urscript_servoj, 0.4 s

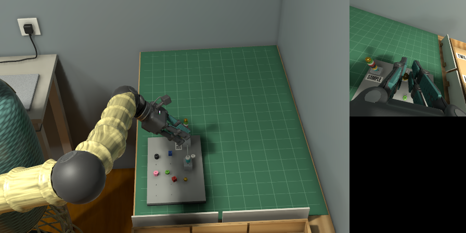R joints 120 2 78 117 64 73 104, 582 292 160, 68 25 -69, 35 -94 0, 15. Torso joints 493. Camera 993 -807 1315, -27 69 -67, 94 33 -4
servoj([2.0882, 0.0399, 1.3554, 2.0475, 1.1178, 1.2690, 1.8196])
rq_move(221)
set_torso([0.493])

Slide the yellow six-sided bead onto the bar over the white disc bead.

servoj([2.0830, 0.0434, 1.3483, 2.0266, 1.1143, 1.2551, 1.7994])
rq_move(232)
